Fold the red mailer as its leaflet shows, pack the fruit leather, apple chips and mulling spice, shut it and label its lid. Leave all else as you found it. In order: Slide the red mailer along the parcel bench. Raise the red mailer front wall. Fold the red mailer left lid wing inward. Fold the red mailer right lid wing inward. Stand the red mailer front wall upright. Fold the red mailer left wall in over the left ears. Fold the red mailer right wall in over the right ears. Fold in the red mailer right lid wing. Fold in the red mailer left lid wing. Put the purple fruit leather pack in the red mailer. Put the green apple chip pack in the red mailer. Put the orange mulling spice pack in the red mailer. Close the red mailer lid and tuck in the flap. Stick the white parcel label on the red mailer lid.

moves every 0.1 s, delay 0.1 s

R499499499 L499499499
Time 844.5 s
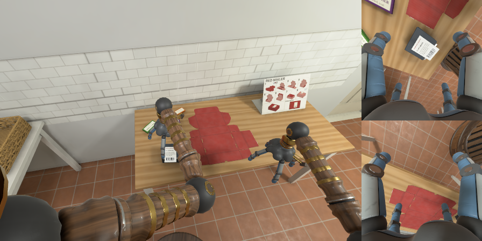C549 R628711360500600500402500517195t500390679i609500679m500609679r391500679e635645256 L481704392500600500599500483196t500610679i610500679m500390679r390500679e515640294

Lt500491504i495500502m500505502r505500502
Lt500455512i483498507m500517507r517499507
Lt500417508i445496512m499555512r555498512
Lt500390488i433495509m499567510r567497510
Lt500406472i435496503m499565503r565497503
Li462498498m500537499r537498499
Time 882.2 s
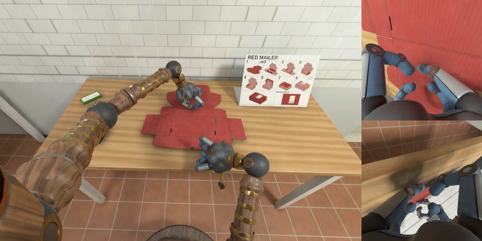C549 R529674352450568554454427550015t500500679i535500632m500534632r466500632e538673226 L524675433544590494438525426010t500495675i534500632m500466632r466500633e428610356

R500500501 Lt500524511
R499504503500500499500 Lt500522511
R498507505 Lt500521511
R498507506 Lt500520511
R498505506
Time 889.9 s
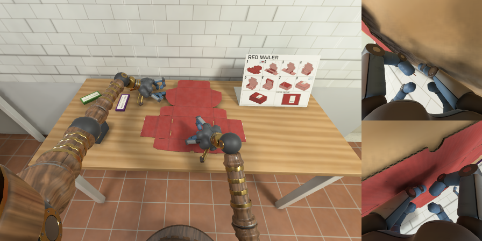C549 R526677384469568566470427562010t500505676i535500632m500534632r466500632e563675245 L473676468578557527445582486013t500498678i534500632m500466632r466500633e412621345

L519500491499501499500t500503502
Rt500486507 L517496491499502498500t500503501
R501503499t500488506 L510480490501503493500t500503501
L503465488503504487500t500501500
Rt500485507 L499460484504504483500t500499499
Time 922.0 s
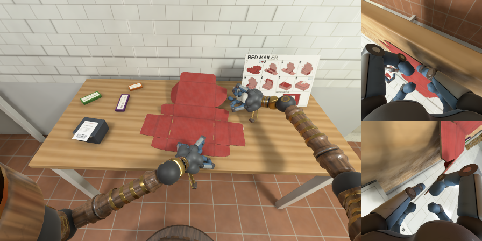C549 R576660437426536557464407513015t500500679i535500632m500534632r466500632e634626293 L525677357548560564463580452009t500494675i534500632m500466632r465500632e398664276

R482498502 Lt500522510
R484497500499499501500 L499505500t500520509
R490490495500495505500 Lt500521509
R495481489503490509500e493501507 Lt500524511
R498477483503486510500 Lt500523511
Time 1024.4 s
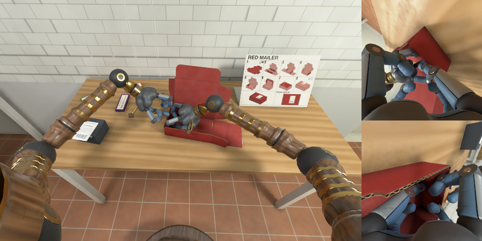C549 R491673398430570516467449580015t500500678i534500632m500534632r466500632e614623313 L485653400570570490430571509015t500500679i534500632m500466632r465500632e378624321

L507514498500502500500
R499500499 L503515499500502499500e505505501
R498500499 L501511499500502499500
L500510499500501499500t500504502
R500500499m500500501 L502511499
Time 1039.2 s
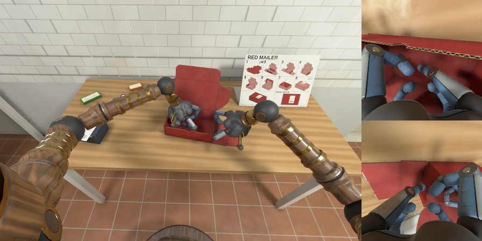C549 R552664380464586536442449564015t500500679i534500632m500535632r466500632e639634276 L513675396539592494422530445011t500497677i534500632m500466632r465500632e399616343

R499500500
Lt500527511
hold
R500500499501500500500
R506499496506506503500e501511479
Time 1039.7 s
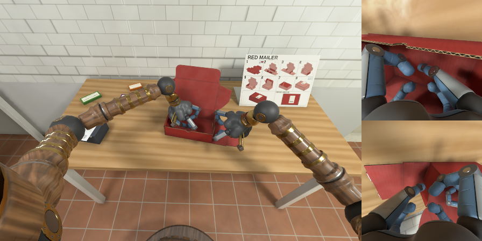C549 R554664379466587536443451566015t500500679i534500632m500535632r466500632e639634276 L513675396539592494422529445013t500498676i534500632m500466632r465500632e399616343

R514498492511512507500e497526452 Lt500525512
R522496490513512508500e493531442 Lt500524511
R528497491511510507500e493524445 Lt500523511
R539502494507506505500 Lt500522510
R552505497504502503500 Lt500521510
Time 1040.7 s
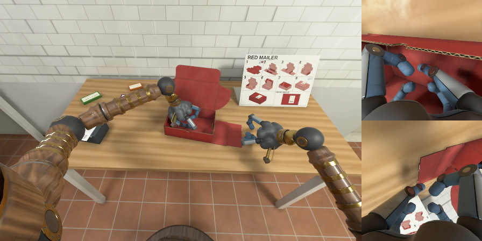C549 R589667377464571561464429561015t500500678i534500632m500535632r466500632e641643237 L513675396539592494422529445011t500496676i534500632m500466632r465500632e399616343

R501515505 Lt500522510
R500510502 Lt500524510
Lt500524511
Lt500525511
Lt500523511
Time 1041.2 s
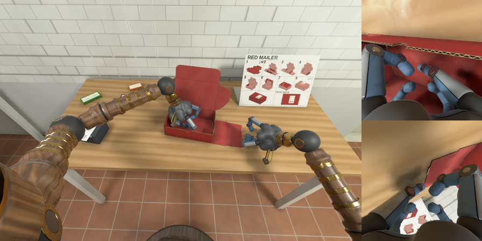C549 R590673379464571561464429561015t500500679i534500632m500535632r466500632e640645237 L513675396539592494422529445012t500497677i534500632m500466632r465500632e399616343

Lt500524511
R498502501
R497506502502501501500 Lt500525511
R495507502
R494505502502500501500 Lt500526511
R493503502e498502501
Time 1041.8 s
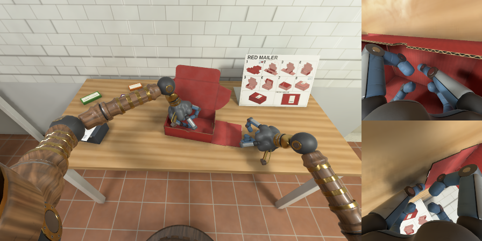C549 R589676380464569562465428560015t500500679i534500632m500535632r466500632e638646236 L513675397539592494422529445012t500497677i534500632m500466632r465500632e399616343

R492501502501500500500e499501503 Lt500527511
R493497501
R496494500t500499501
R498491499 Lt500525511
R499489499 Lt500526512
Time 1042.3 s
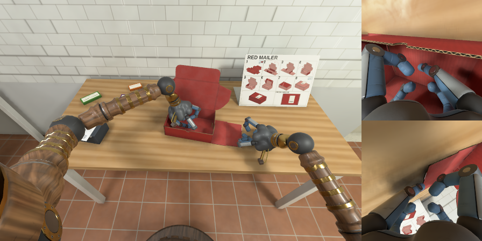C549 R587675381463568563465427559016t500499679i534500632m500535632r466500632e637647237 L513675397539592494422529445013t500498677i534500632m500466632r465500632e399616343

R502491499499500500500
R506496498 Lt500525511
R506505499497500498500 Lt500524511
R502514500495500497500 Lt500523510
R498512501496500498500 Lt500522510
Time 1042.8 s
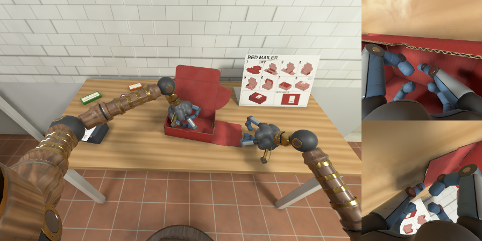C549 R589674380465571561464430562015t500500679i534500632m500535632r466500632e640645238 L513675397539592494422529445012t500498677i534500632m500466632r465500632e399616343

R495505501 Lt500523510
R493501501 Lt500521510
R492500501 Lt500519510
R493496498504500501500t500497501 Lt500518510
R495491495508500504500
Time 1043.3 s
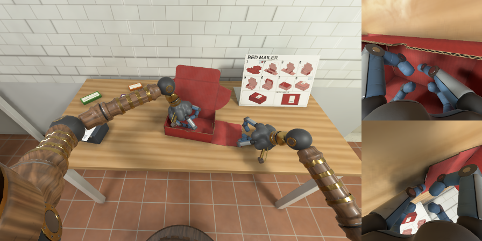C549 R586676381465573559463431563014t500501678i534500632m500535632r466500632e639645241 L513675396539592494422529445011t500496676i534500632m500466632r465500632e399616343

R495485495510500506500 Lt500521510
R494479497509500506500 Lt500522510
R490474500506497504500 Lt500523510
R486471503503495502500
R482468504501493501500t500501500 Lt500523510
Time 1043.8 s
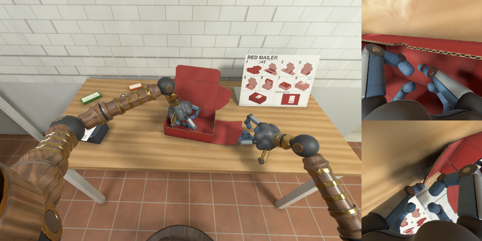C549 R584666380459561568468421552016t500499679i534500632m500535632r466500632e636649233 L513675397539592494422529445012t500497677i534500632m500466632r465500632e399616343

R479465506500491500500
R476466507500490500500e519479532
R471468508500490501500e515480534
R467473509500490501500e509483536
R465478510501491500500e504486536 Lt500522510
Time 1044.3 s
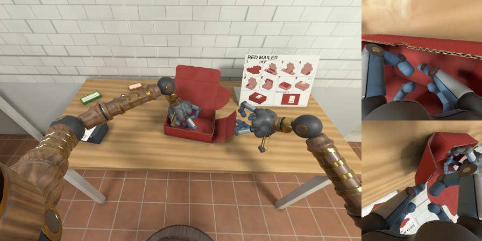C549 R573649383449561561461421547015t500500679i534500632m500535632r466500632e644639248 L513675396539592494422529445012t500497677i534500632m500466632r465500632e399616343

R474485507501494500500
R488494503 Lt500521510
R498499500501499501500
hold
hold
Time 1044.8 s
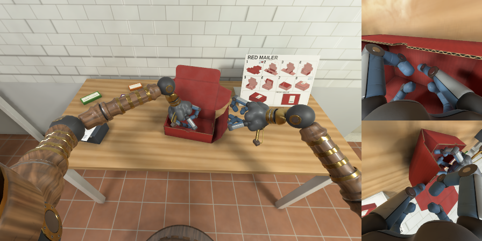C549 R563643386444561556457420543015t500500679i534500632m500535632r466500632e646635258 L513675396539592494422529445012t500497677i534500632m500466632r465500632e399616343

Lt500522510
hold
R494498501500499500500
R479495505500496500500 Lt500523510
R466495509500495500500t500499500
R461497510501497501500
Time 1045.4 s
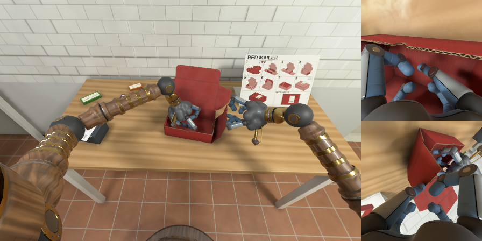C549 R559642387442560555456420541015t500500679i534500632m500535632r466500632e645634261 L513675396539592494422529445012t500497677i534500632m500466632r465500632e399616343

R464502509501498501500e488503523 Lt500521510
R470509510501499501500e488504519 Lt500520510
R477514511 Lt500519510
R483516512501501502500
R489517512502503503500t500499501 Lt500521510
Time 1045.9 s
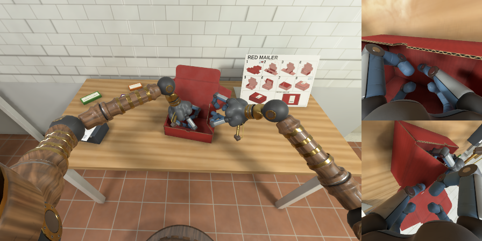C549 R541645392439559553456419539015t500500678i534500632m500535632r466500632e639636273 L513675396539592494422529445011t500497677i534500632m500466632r465500632e399616343

R492517510502504503500t500499501
R496517507502503503500 L499506498
R500515504502502502500t500497502 L499500498
R502512502502502501500t500495503 L499492498t500522510
R501506500 L499483498499500500500t500522509
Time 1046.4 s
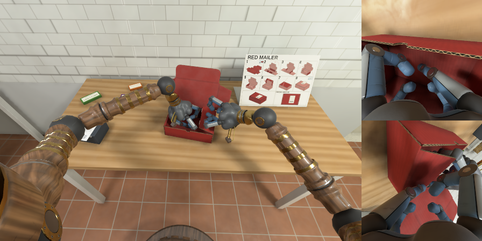C549 R538654397438554557462416538012t500503677i534500632m500535632r466500632e632643270 L513674396539592494422529445014t500499678i534500632m500466632r465500632e399616343

R500502499t500494503 L498476498t500518506e498488505
L494472499498498499500t500499500e494487504
Rt500495503 L489472499498497498500t500485494e491491500
Rt500495503 L487475498497498497500t500480492e489494497
Rt500495503 L492478498497498496500
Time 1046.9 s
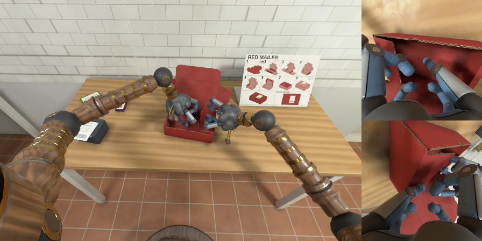C549 R539655397439553558463415538014t500501678i534500632m500535632r466500632e631645268 L510662395540591492424529442029t500515685i534500632m500466632r465500632e395611344

Rt500495502 L505483496496497493500
L519488493495497489500
L530491491495498486500
L536493489494498484500
Rt500496502 L533495490495497485500e513523493
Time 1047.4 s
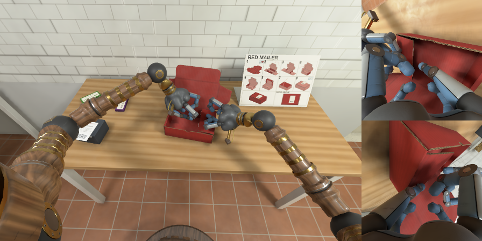C549 R539656397439553559463415538015t500500679i534500632m500535632r466500632e631645268 L517653393555582488432536436016t500501679i534500632m500466632r465500632e395616341

L526499492496497489500
L516505495497498493500
L509511497497499496500
L505513498
L503512498
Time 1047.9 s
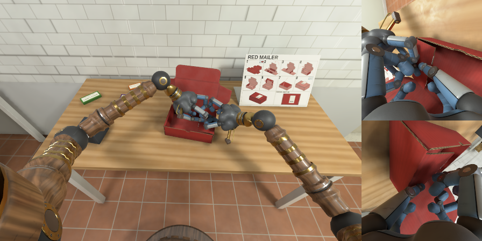C549 R539655397439553559463415538015t500500679i534500632m500535632r466500632e631645269 L529654389569570484441542430016t500501679i534500632m500466632r465500632e400625337

L501507499
Rt500499500
Rt500501500
Rt500501499
R503498498t500502499
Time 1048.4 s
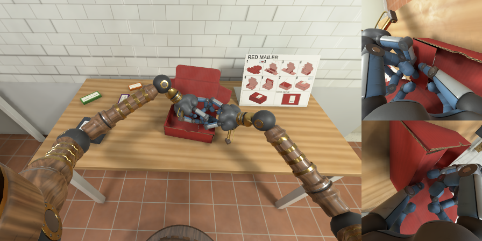C549 R539656397439553558462415538018t500497680i534500632m500535632r466500632e631645269 L530657389569570483442542430014t500500679i534500632m500466632r465500632e401627336

R511492496499500500500t500502498
R520490494499498500500t500502499
R529498490501490500500
R534506488502483500500 L501500499500501500500
R532511488502480501500
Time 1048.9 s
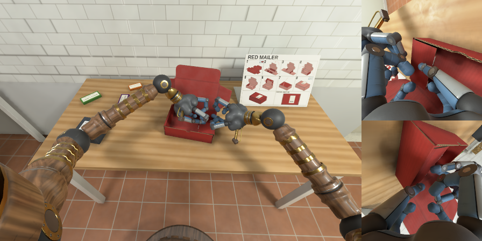C549 R547654395435553554460416535015t500500679i534500632m500535632r466500632e637641265 L530657389570570484442542430014t500499679i534500632m500466632r465500632e401627336

R524516489502482501500e508490501 Lt500502500
R512521490500490500500e501499498
R501524489499498499500e497506494 L499500499501500501500t500502501
R495525488498501498500 L502501499502501502500t500500501
R494521488 L504503498503502503500t500502501
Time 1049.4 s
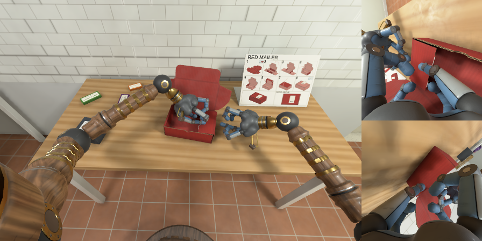C549 R556664388424552539454415524015t500500679i534500632m500535632r466500632e641639261 L530657389569571483441542431015t500500678i534500632m500466632r465500632e401627337

R491514491499501498500 L504507498504503504500t500502501
R489507494499501498500 L503510499504504504500
R489503497499501498500 L501514499504504502500t500503502
R490502499 L500516499503503500500
R493501499 L500511499502501500500t500504503
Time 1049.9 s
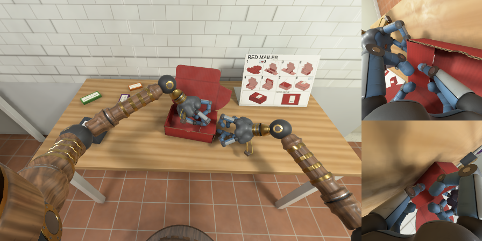C549 R552671385427555540451417527015t500500679i534500632m500535632r466500632e639642259 L532661389564575484434543438013t500498677i534500632m500466632r465500632e404625339

Lt500505503
hold
Lt500505502
Lt500504502
L501505499501501499500e502500500
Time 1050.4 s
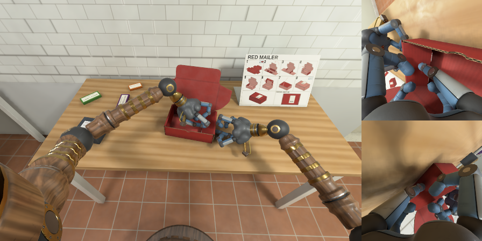C549 R550671384427556540451417527015t500500679i534500632m500535632r466500632e638642259 L532664389564575485434544439015t500500679i534500632m500466632r465500632e404626338

L502513498502502498500e503505497
L504516498501503496500t500502501e505510494
L507515497501502496500
R498500500 L509511497501501496500
R497502500 L509508497500501496500t500501500
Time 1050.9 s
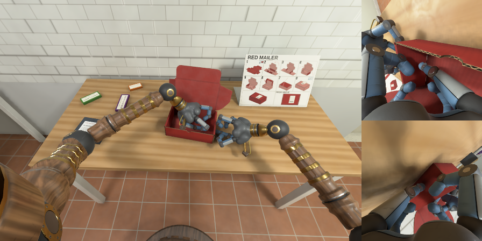C549 R550672384427556540451417527015t500500679i534500632m500535632r466500632e638642259 L534670388567573484434548442016t500501679i534500632m500466632r465500632e405630336

R495501500 L508504497
R493500500 L509501497500500499500
R491500500500500500500t500499501 L513500495
R490500501500500500500 L517501494
R489501501 L517501494
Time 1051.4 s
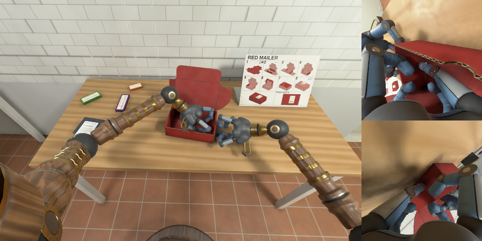C549 R551672385428556540451417527015t500500679i534500632m500535632r466500632e638642259 L538672388569570483435550443017t500502679i534500632m500466632r465500632e408632335

L513501494t500499500
Rt500499500 L509501495
Lm500499500
R490502500 L508502495500500499500t500498499
R490504500 L508504495
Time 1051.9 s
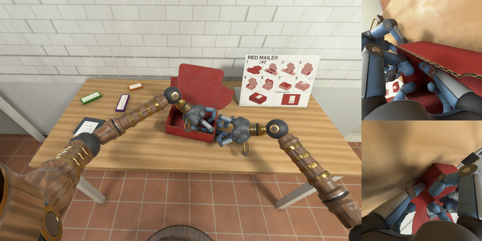C549 R550672385428557540450418527015t500500679i534500632m500535632r466500632e638642260 L541672388569570483435550443016t500502680i534500632m500466632r465500632e410632336

R490506500 L508505495t500497499i500501501m500499501
R490506500 L508507495
R493505499 L506506496t500498499
R496503498 L503505497t500498499
R500498498t500495503 L501503498t500497498
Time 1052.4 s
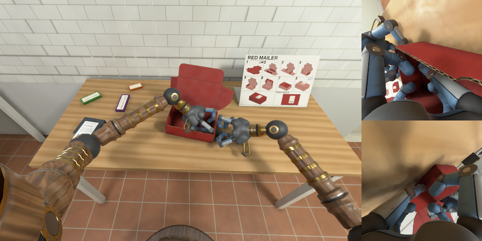C549 R550673385428556540451417527012t500503677i534500632m500535632r466500632e638643260 L540673388570570484436551443014t500499679i534500632m500465632r465500632e409634335

R505490497500499500500e506494502 L500501498t500500499m500500501
R506479498500496499500t500497502e512485510 Li500499500
R504469499499493498500t500501500e515477521 L499499499t500503502e500496503
R501466500498491495500t500502499e516470530
R500467501497490494500e515466534 Lt500502501
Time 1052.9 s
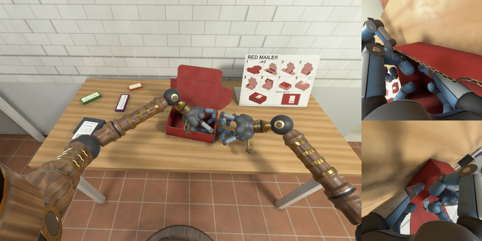C549 R552665384426558535448418525018t500497680i534500632m500535632r466500632e642637263 L540674387570570483436551443014t500498678i534500632m500465633r466500632e409634335

R493474502497493493500
R486482504497496492500 Lm500500499
R480489504497497493500
R479494505498498494500
R483502504499498497500
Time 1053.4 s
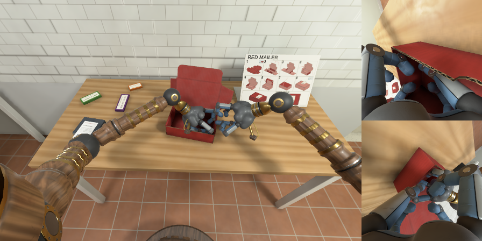C549 R547653385431569523435428523015t500500679i534500632m500535632r466500632e647621280 L540674387569570483435550443015t500500679i534500632m500465632r466500632e409633335

R490512502500498500500
R496515500501498501500
R499512499501498501500 L502500498
R500510499e497504500
R500511499e498503500
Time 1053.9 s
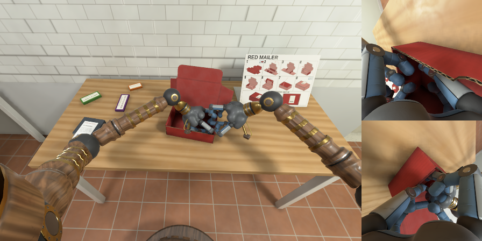C549 R543658387432570520433429520011t500504677i534500632m500535632r466500632e644622284 L540674387570570483436551443015t500500679i534500632m500466632r466500632e409633335

R499511499500502499500 L496502501
R498511499500504499500t500491505 L491504502m501500501
R498510499499504498500t500485509 L490506502500500501500
R497509499499504498500t500482510 L492508501499500502500
Rt500480512 L494508502498500502500
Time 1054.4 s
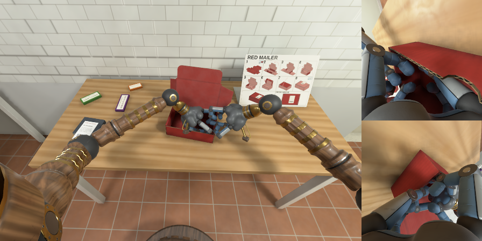C549 R543661387434571523432430523001t500514670i534500632m500535632r466500632e644623283 L538675388569570484435551443015t500500678i534500632m500465632r468498631e408634335

R497508499499501499500t500477513 L495509502
R497505499t500476514 L496509501498499501500r496504504
R497501499499501500500t500474515 L497508501r495504504
R498495498t500472515 Lt500505503i500501500
R498488498500501500500t500471514 Lr494505505
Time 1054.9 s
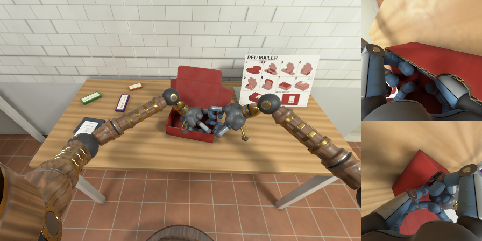C549 R543660388436573524432431526005t500510673i534500632m500535632r466500632e644622284 L537676388567572484433549444011t500496676i534499632m500465632r470496629e408633336

R501481498500501499500t500474511e506489503 Lt500506504r493506505
R505476497t500479508e508485503 Lt500507504r493506506
R505481497500501500500t500488504 Lt500509505r492507506
R502491499t500504499 Lt500510506i500501500r491507507
Rt500516494 Lt500511506r491508507
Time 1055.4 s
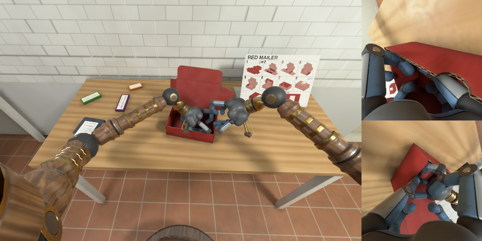C549 R544651386437573525432432527037t500478688i534500632m500535632r466500632e647617285 L537676388567573484433549444011t500496676i534500632m501465632r470498629e408633336

Rt500518493 Lt500511506i500499500r490508507
Rt500514494 Lt500510505i500499500r490508507
Rt500508496 Lt500511506r489507508
Lt500512506r489507508
Lr489507508
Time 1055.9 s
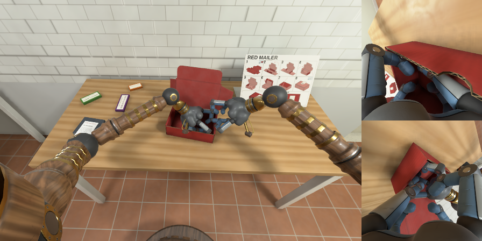C549 R544650387437573525432432527018t500497681i534500632m500535632r466500632e647617285 L537675388567573484433549444012t500497677i534500632m501465632r468500630e408632336

Lt500513506
Lt500512506r489506508
Lt500513506
Lt500513506r489506509
Lt500514506
Lr489505509
Lt500514507
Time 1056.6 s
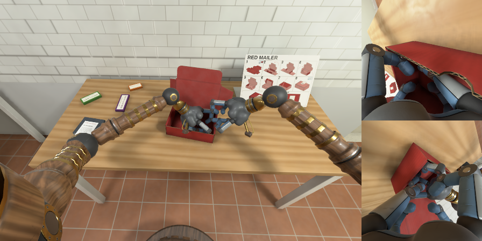C549 R544650387437573525432432527016t500500679i534500632m500535632r466500632e647617285 L537675389567573485433549444013t500498678i534500632m501465632r467501631e407632336

hold
hold
R532495502501505504500 L498504499496501499500t500515507r489505508
R563491504502510508500e516511457 L496498500497502501500t500516507
R565491507502509509500 L487495504498504507500t500513506r490504506
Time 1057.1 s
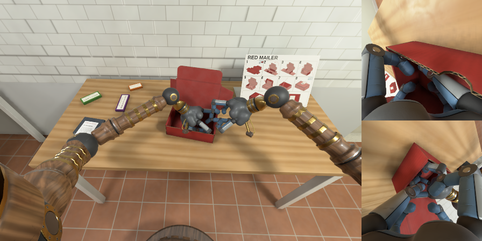C549 R550649387436572528434430529016t500500679i534500632m500535632r466500632e649619281 L537674388566573485433549444015t500500679i534500632m501465632r466501634e408632336

R548494512502506508500 L475494509500505513500t500511504r493502505e498469522
R528498520500502507500 L460494515503505520500t500510504r501498498e496457527
R515500526500498507500 L451494518505505525500t500507503r507496494e498451529
R508502528500495507500 L456495517505505523500t500505502r508496493
R508503528499494507500 L468496512504505518500r507497495
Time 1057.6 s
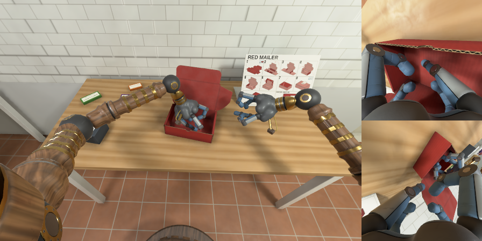C549 R573646396428560534448420532016t500500679i534500632m500535632r466500632e650622272 L520672394541590484417529452027t500512684i534500632m501465632r459503637e405614346

R507503527498494506500 L483499505503504511500t500495498
R505503524498494506500 L494501501t500487494
R500502518498495506500e486492530 L499505499500501501500t500487494
R496502514498497505500e487493525 L499507499t500491496
R488501512497499504500e486496522 L499507499t500496498
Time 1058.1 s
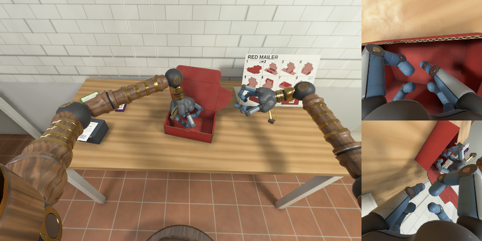C549 R576648409417551523456415529016t500500679i534500632m500535632r466500632e642619289 L511672397524596486411516457019t500504681i534500632m501465632r466500633e406607350

R480500510496500504500e486498520 L499507499500500499500
R477499509497500504500 L499508499
R480500509498500503500 L500509500
R488501505498500502500 Lt500504502
L501507500t500507504
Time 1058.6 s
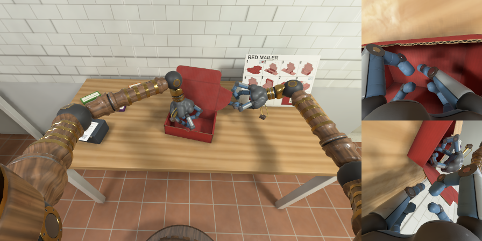C549 R567648415413546518462414533016t500500679i534500632m500535632r466500632e636619299 L511675397525596486411517458010t500495676i534500632m501465632r466500633e406608350

hold
hold
Lt500510506
Lt500511506
R498499495 Lt500512507
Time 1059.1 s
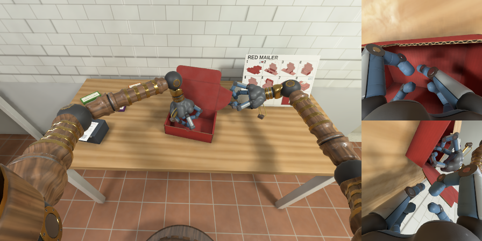C549 R566648416413545518462414534016t500500679i534500632m500535632r466500632e635619299 L511675397525596486411517458009t500494675i534500632m501465632r466500633e406608350

R495497486500502501500 Lt500514507
R491496478501504501500e510514476 Lt500515508
R487497473501505499500e512514471
R482498474501508496500e511513469 Lt500516508
R477499477501513494500e512512468 Lt500517508
